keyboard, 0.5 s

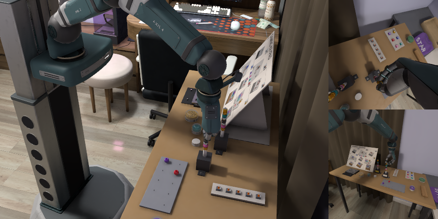R 139 657 825, -3 80 60, 5 60 -80, 5, tips 14 36 124, 24 56 125, 6 57 124. Camera 828, 1 58 81, 100 -1 0

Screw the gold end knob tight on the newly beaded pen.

> a3 w3 e56 x5
